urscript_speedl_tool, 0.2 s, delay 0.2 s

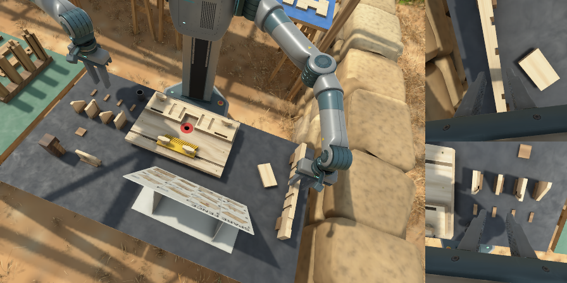R -350 748 646, 0 100 0, -94 0 34, 38. L 456 849 290, 0 100 0, -94 0 34, 40. Base. Camera 1748, 11 87 48, 99 -13 0

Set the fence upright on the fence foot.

speedl(in_tool([0.000, 0.000, 0.000, 0.00, 0.00, 0.00]), a=5) # right
rq_move(179) # right
speedl(in_tool([0.000, 0.000, 0.023, 0.00, 0.00, 0.00]), a=5) # left
rq_move(175) # left
set_base([0.000, 0.000, 0.00])
